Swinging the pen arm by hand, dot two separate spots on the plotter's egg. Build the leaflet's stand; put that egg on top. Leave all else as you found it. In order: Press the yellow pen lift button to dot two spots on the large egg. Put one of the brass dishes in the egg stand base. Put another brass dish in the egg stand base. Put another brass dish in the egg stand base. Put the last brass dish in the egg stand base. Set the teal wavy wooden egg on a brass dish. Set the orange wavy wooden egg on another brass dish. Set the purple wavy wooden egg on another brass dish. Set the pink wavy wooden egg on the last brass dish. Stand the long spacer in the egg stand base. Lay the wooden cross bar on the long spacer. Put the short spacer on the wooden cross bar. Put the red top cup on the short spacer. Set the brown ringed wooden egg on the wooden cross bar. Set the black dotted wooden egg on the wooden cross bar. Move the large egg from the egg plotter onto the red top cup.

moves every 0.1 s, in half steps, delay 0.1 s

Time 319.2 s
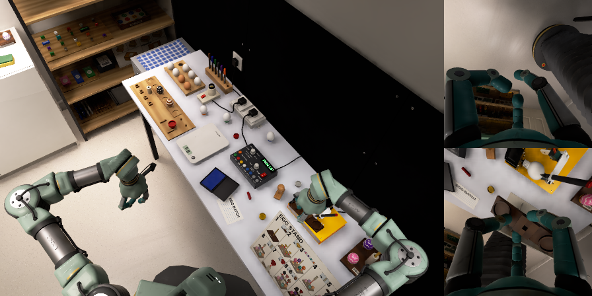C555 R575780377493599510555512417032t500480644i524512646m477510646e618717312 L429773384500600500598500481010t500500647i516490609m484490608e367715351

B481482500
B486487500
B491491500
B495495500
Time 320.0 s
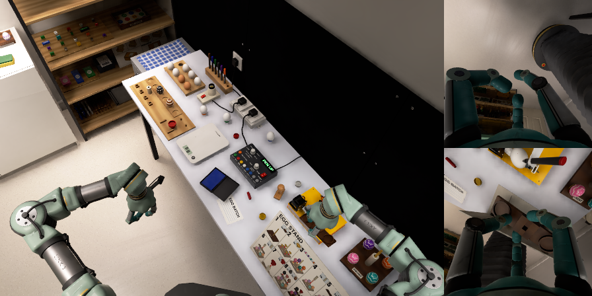C555 R582780366493599510555512417032t500480644i524512646m477510646e625717301 L436773374500600500598500481010t500500647i516490609m484490608e374715340

hold
hold
hold
hold
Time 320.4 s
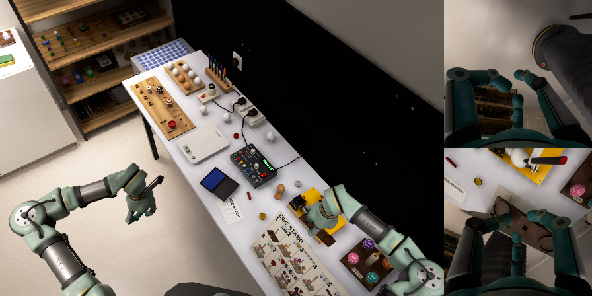C555 R582780366494599510555512417032t500480644i524512646m477510646e625717301 L436773373500600500598500481010t500500647i516490609m484490608e373715340

R503498497
R519500494501500501500
R544504486504498502500
R582510477507498505500
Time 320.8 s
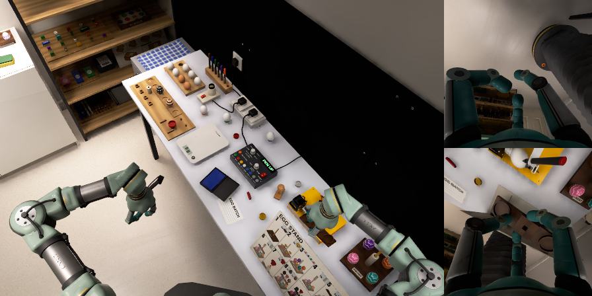C555 R583780366493599510555512417032t500480644i524512646m477510646e625717301 L436773374500600500598500481010t500500647i516490609m484490608e374715340

R616514470510496507500
R647520462511496509500
R669522456514494509500
R680524454515494511500
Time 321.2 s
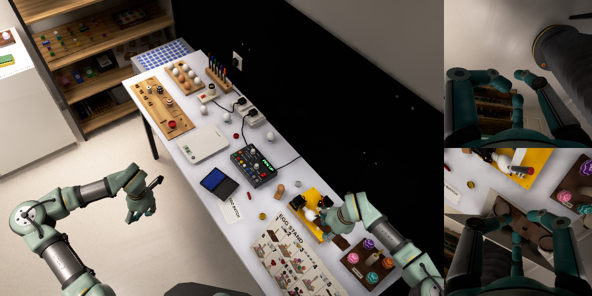C555 R597782363490599514556517419032t500480644i524512646m477510646e631720289 L436773373500600500598500481010t500500647i516490609m484490608e374715340

R683524454517494509500
R676524455515494508500
R657522459514494506500
R622524467511496506500
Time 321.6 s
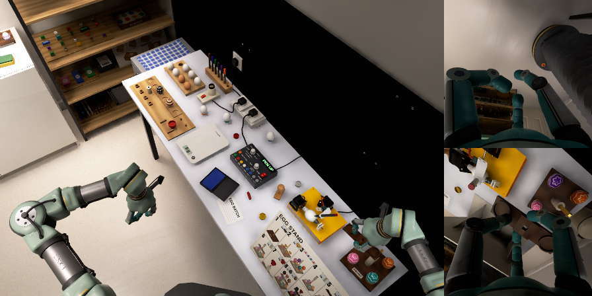C555 R625786357484596521557527422032t500480644i524512646m477510646e635724274 L436773373500600500598500481010t500500647i516490609m483490608e374715340

R582526477
R544520486
hold
R506502497501500499500
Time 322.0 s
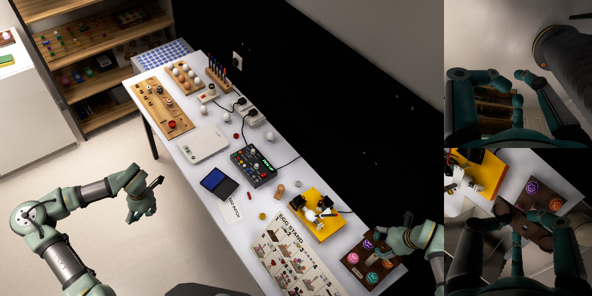C555 R641791353480595525558532425032t500480644i524512646m477510646e636726269 L436773373500600500598500481010t500500647i516490609m484490608e374715340

R500498497
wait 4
R496496498
Rm512497495
hold
hold
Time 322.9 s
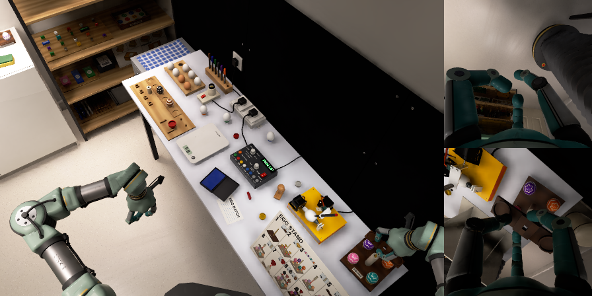C555 R642791353481595526558532425032t500480644i524512646m477510646e636726269 L436773373500600500598500481010t500500647i516490609m484490608e374715340

hold
R497500497500498500500
R497504497
R497508497
R499510499
